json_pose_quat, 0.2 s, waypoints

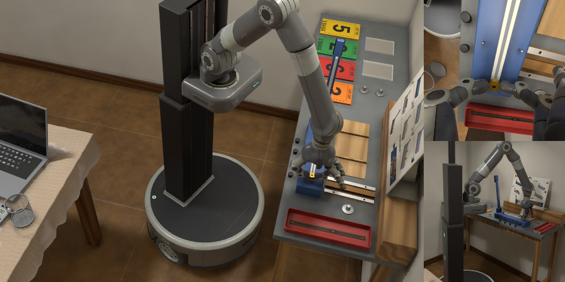R 530 -61 71, 0 0 -100, 85 52 0, 15, tips 0 -21 157, 30 109 169, 0 18 159, -30 109 169. Base. Camera 921 -1196 1495, -40 54 -74, 79 61 2
{"arm": {"position": [0.530, -0.061, 0.071], "rotation": [0.000, -0.488, -0.873, 0.003], "gripper": 0.015, "thumb": [0.000, -0.021, 0.157], "index": [0.030, 0.109, 0.169], "middle": [0.000, 0.018, 0.159], "ring": [-0.030, 0.109, 0.169]}, "base": [0.000, 0.000, 0.000]}

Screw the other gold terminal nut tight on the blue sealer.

{"arm": {"position": [0.531, -0.061, 0.072], "rotation": [-0.001, -0.688, -0.726, 0.002], "gripper": 0.000, "thumb": [0.000, -0.013, 0.154], "index": [0.030, 0.101, 0.174], "middle": [0.000, 0.006, 0.154], "ring": [-0.030, 0.101, 0.174]}}
